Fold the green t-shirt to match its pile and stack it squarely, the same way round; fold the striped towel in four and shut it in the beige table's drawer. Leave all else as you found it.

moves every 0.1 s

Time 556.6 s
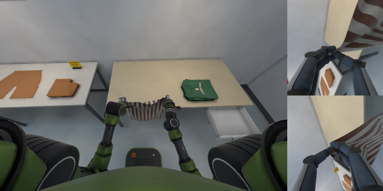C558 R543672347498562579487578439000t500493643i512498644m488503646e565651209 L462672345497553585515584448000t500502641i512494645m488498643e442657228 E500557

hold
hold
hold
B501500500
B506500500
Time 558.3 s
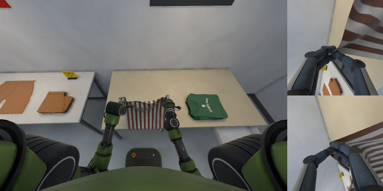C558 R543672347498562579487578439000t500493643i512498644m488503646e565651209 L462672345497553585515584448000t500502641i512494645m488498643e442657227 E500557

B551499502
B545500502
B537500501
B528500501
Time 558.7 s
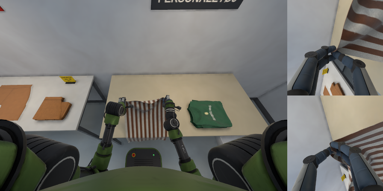C558 R543672346498562579487578439000t500493643i512498644m488503646e565651208 L462672344497553585515584448000t500502641i512494645m488498643e442657226 E500557

B517500501
B508500501
hold
hold
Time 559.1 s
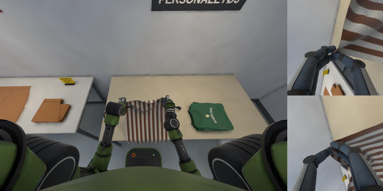C558 R543672346498562579487578439000t500493643i512498644m488503646e566651208 L462672344497553585515584448000t500502641i512494645m488498643e442657226 E500557

hold
hold
hold
hold
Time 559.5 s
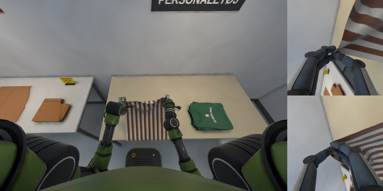C558 R543672347498561579487578439000t500493643i512498644m488503646e565652210 L462672345497553585515584448000t500502641i512494645m488498643e442657228 E500557

hold
hold
L500499497
hold
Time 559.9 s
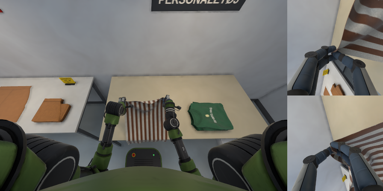C558 R543672347498561579487578439000t500493643i512498644m488503646e565651210 L462672345497553585515584448000t500502641i512494645m488498643e442657228 E500557

hold
hold
hold
hold
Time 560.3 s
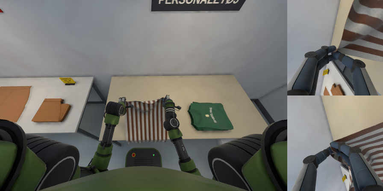C558 R543672347498562579487578439000t500493643i512498644m488503646e565651209 L462672345497553585515584448000t500502641i512494645m488498643e442657227 E500557

hold
hold
hold
hold
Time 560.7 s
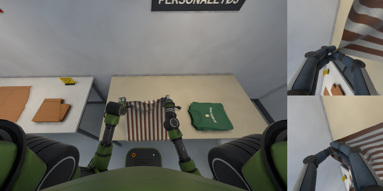C558 R543672347498561579487578439000t500493643i512498644m488503646e565651210 L462672345497553585515584448000t500502641i512494645m488498643e442657228 E500557

hold
hold
hold
hold
